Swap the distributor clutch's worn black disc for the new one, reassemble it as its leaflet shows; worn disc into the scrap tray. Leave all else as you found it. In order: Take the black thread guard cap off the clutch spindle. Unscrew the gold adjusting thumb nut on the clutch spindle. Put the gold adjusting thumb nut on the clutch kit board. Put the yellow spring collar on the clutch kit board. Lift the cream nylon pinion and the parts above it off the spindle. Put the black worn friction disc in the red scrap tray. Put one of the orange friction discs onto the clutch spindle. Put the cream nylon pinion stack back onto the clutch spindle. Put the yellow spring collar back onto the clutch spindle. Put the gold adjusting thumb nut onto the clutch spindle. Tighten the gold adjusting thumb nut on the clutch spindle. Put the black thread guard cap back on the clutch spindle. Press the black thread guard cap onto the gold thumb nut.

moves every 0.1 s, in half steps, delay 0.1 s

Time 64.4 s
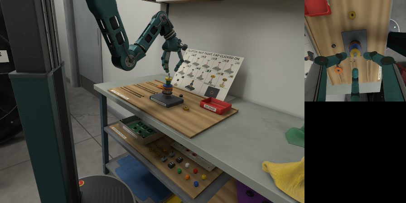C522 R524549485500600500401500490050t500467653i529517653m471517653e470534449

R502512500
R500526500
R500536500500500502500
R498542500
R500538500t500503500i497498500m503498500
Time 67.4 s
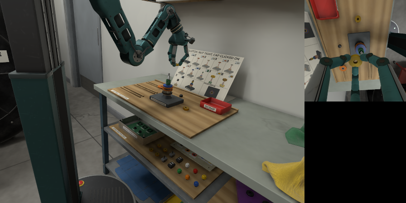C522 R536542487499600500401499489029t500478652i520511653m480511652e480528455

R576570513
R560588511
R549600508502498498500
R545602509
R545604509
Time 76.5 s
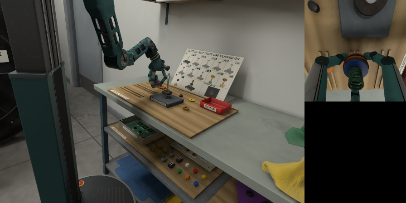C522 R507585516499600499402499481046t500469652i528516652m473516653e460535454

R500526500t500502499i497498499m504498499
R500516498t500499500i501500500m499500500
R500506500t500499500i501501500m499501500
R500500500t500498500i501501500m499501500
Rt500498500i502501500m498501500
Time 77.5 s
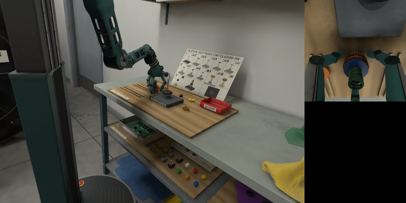C522 R507590516500600500402500481071t500457652i538522652m462522653e459535454

hold
hold
R500488500
R500470500
R500442500
R500420500
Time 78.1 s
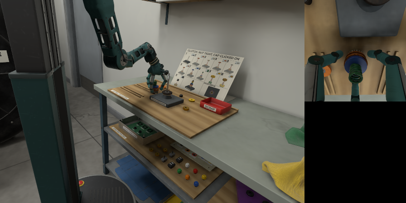C522 R507584516500600500402500481071t500456652i538522652m462522652e460535455

R502400498
R503390494t500497500i503501500m498501500
R506394483m497502500
R511408473t500497500
R512436468
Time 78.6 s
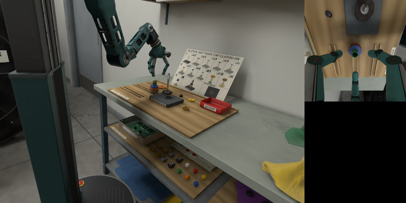C522 R508558513500600501402500481077t500453652i540523652m460523652e463533459

R513460470500504500500
R511476471505512495500
R512482466509520493500
R515484454513526490500
R521484441517532490500
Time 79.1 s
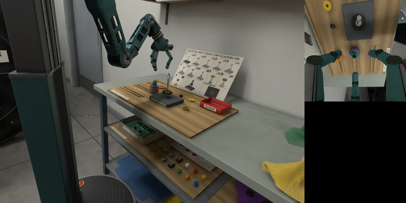C522 R512551504505600507400505494078t500453652i540523652m459524652e463534455

R526490428517534490500
R529496422517532490500
R529500422515530490500
R526500430513526490500
R518500449509520493500
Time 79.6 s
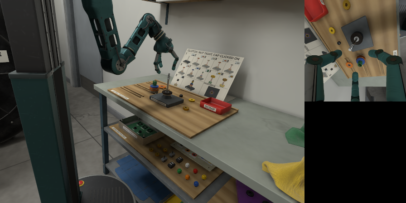C522 R519549485517597519403513523078t500453652i540523652m459524652e458539442

R511500471505512495500
R505500487502506498500
hold
hold
hold
hold
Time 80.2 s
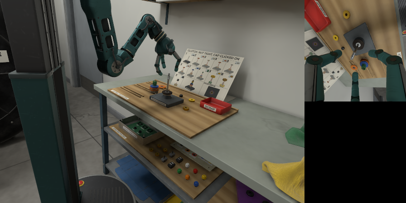C522 R520549481520596520405514529078t500453652i540523652m459524652e457539439

R500508500
R500520500
R500538500
R500552500
R500566498
R500574500
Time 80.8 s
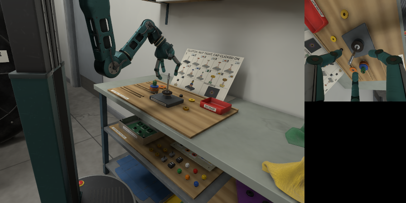C522 R520558481520596520405514529078t500453652i541523652m459524652e452540434

R500580500
R500578500
R500570500
R500562500t500503500i498499500m502499500
R500544500t500508500i493496500m507496500
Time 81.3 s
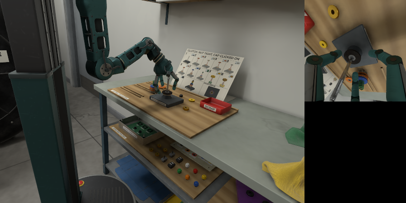C522 R521577481520596520405514529078t500453652i540523652m459524652e447541429

R500528500t500505500i497498500m504498500
Rt500505499i493496499m507496499
R500504500502500498500t500511497i485492496m515492496
R502500502t500517496i478487493m522487493
R502500502502500498500t500517495m521488493
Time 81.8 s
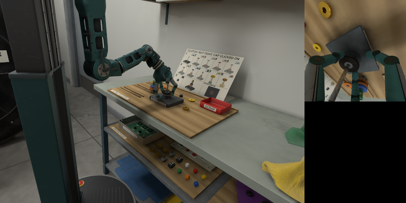C522 R521583481521596521405515529058t500460652i528516650m465520652e446541428

R502500502502500498500t500519495i487493495m523486492
R502500502502500498500t500519495i494497498
R502498502502500498500
Ri499500500
Rt500516496i501501501m522487493
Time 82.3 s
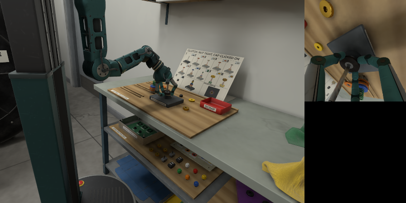C522 R521583482523595522406516529045t500463652i513508645m466520652e446541427

Rt500515496i502501501m520488494
Rt500513497i503502502m518489495
Rt500512497i504502502m517490495
Rt500511497i504502502m516491496
Ri504502501m515491496
hold
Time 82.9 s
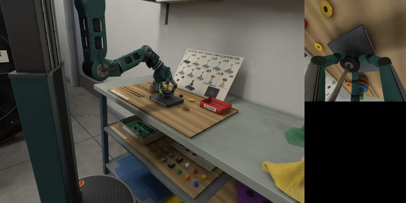C522 R521583482523595522406516529049t500462652i518510648m465520652e446541427

Ri500500499m517490495
Rt500514497i497498499m520489494
R502498502t500515496i495497498m521488493
R502494502m521488493
R502484502t500514496i498499500m520489494
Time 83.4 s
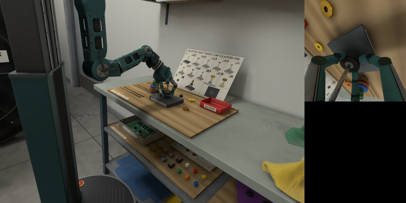C522 R521582482523595522406516529047t500462652i516509647m466520652e446541428

R500472502t500513497i502501501m518490495
R500454502t500511497i504502502m516491496
R502438502t500510497i505503502m514492496
R502430502502500500500t500509498i505503502m513493497
R502428502
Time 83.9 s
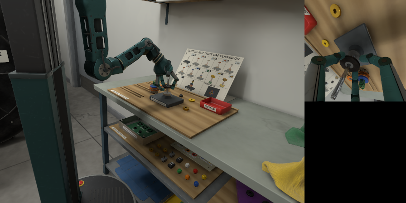C522 R521570482523595522406516529051t500462652i520511649m465520652e448541430

R502428502t500510498i500500499m515492496
R502428502t500511497i498499499m517491495
R502428502t500512497i497498499m518490495
R504432500
R520448496498500502500m518490495
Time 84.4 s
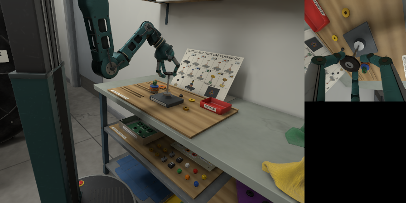C522 R521552482523594523406516529050t500462652i518511648m465520652e454540436

R539468489495502505500i501500500m517491495
R566486480493502507500t500511497m516492495
R587498473493502509500t500510497i502501501m515492496
R601510470491502509500i502501501m515493496
R605522469491502509500m515492496
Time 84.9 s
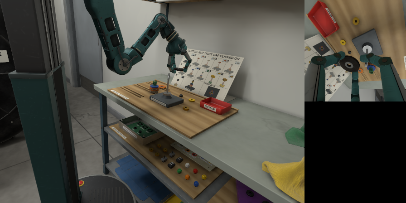C522 R539549476517597517405511530051t500462652i520511649m465520652e469536443

R601536470491502507500t500511497i499500500m516492495
R597548470491502507500t500512497i498499499m518491495
R589560473491502507500m518491495
R586568476493502507500m518491495
R582574476493502505500m518491495
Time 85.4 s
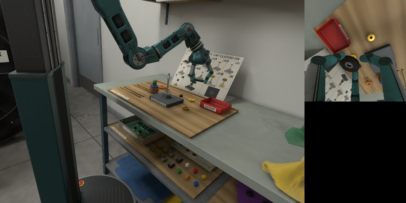C522 R564562469509599509405506530050t500462652i519511648m466520652e485529444

R580576476493502505500
R572570479495502505500m517491495
R562560482495502505500
R545544489
R528528495
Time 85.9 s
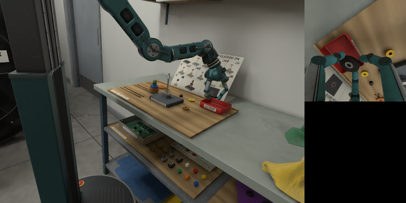C522 R581578463503600504405502532049t500462652i518511648m466520652e500519445

R512514499
hold
hold
hold
hold
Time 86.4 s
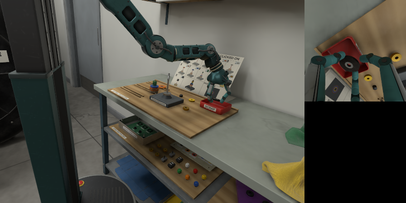C522 R582580463504600504405503532049t500462652i518511648m466520652e501518445

R498506500498500500500
R498514502m517492495
R498528502
R500538500
R500540498
R500534500t500509498m513494497
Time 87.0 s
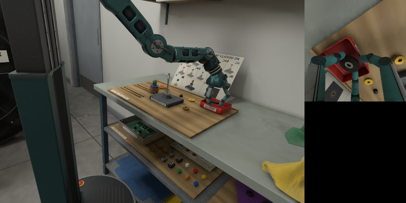C522 R582585463504600503405503532050t500462652i518511646m466520652e502517446

R502538502t500503499m504498499
R504538503t500499500i502501504m499500500
Rt500499500i502501501
Rt500498500i502501500m499501500
R494496499t500498500i502501500m498501500
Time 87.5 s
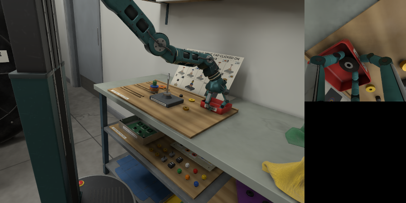C522 R583591463504600503405502532054t500460652i520512648m464521652e503516446

R496494498500500500500t500495500i507504501m495503500
Rt500494500i515508503
R504498500t500497500i515509503m498501500
R502498500i511507503m501500500
hold
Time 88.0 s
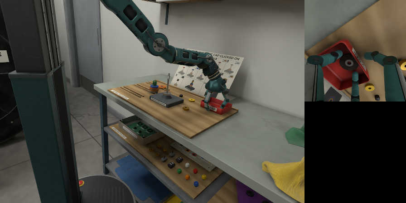C522 R582590463504600503405502532072t500454652i534520651m459523653e503516446

Ri503502501
hold
R500498500
R502490500
R500476500
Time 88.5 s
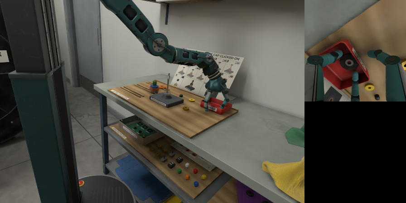C522 R582590463504600503405502532074t500454652i538522652m460523653e502516446

R500458500
R498450502i499500500
R491460509500498500500t500504499i495497499m505497499
R482478520500496502500t500501500i499500500m501499500
R469492540498492502500i501501500
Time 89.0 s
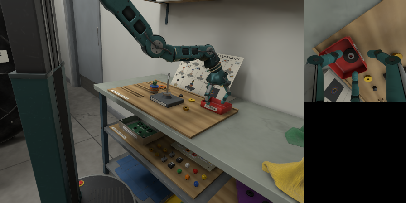C522 R581580464504600503405503531069t500456652i536521652m463522652e499519446

R457498560498490500500
R443502575498486500500
R434500585500484500500
R430500587498484502500
R430500587498484502500
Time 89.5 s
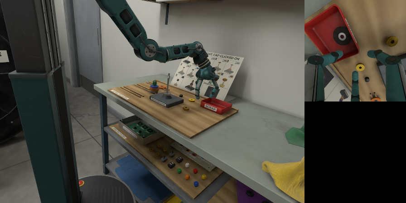C522 R568579482503600503402503520072t500455652i538522652m462522653e490524453

R432500589500484502500
R432502587500484502500
R432500589498484502500
R432500587498484502500
R432500589500484502500
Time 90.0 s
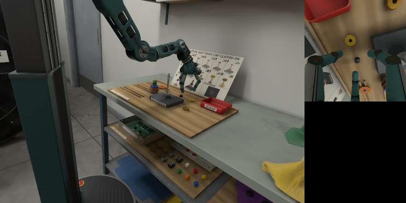C522 R550580505502600501400502506072t500455652i538522652m462522653e482525462

R430500589500484502500
R430500589498484502500
R432500587498484500500
R434498585500484500500
R439500578500484502500
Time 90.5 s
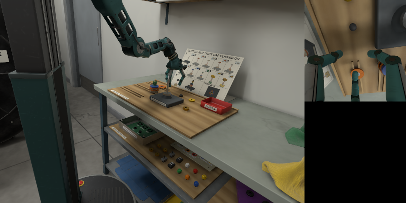C522 R532580528501600500400501491072t500455652i538522652m462522653e476521473

R451500564500486502500
R463502547500490502500
R476514531500494500500
R485526522
R491532511
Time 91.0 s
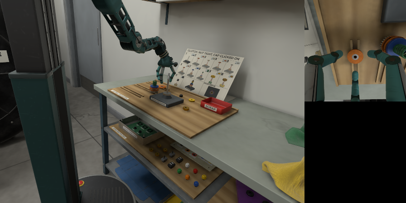C522 R522582541500600499402500482072t500455652i538522652m462522653e473516481

R498528504
R500518500
hold
hold
hold
hold
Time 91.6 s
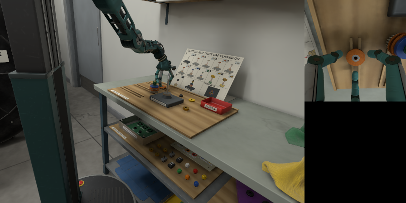C522 R521586542500600500402500482072t500455652i538522652m462522653e474515482

R500504500
R500510500
R500516500
R498520500t500503500i498499500m503499500
R498518500t500505500i496498500m504497500
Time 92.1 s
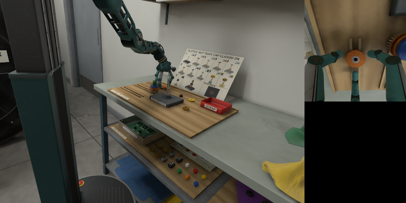C522 R521589542500600500402500482071t500456652i538522652m462522653e474514483

R500514500t500505500
Rt500505500i496498500m505497500
Rt500505500i496498500m505497500
R500500500t500505500i496498500
Rt500505500i496498500m505497500
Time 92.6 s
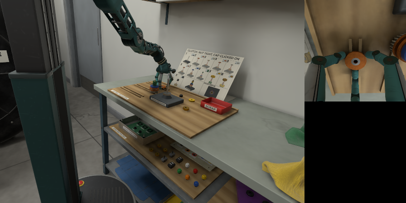C522 R521591542500600500402500482056t500464652i532519652m469518653e474513483

R500500500t500505500i496498500m505497500
Rt500502500i496498500m501500500
Rt500503499i497498499m504498498
R500500500500500502500t500507498i491495497m509495497
Rt500511496i486492495m515491494
Rt500511496i486492495
Rm514492495
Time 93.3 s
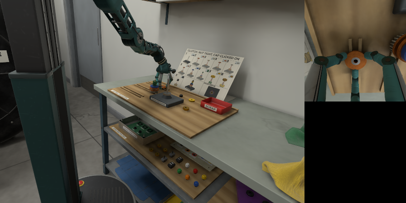C522 R521591542499600500402499482050t500468652i530517652m472516652e475513483

R500496500t500510497
R500494500
R500486500
R502472496
R503450488
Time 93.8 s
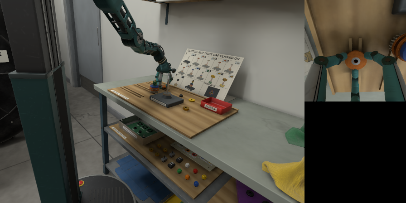C522 R521589542499600500402499482050t500468652i530517652m472516652e474514482

R503428475
R501412458
R501406443500502500500
R504410431
R507416425498502500500
